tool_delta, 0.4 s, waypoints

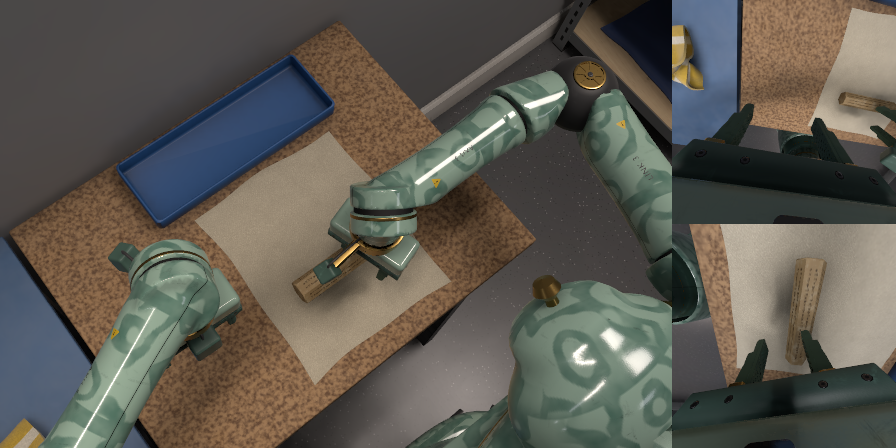R 109 1081 346, 0 100 1, -82 -1 57, 47. L -108 952 206, 0 100 0, 81 0 59, 81. Base. Camera 1138, 6 94 35, 100 -6 0

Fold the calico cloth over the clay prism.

R480450501500501441494 L443570555499501499472 B500500500
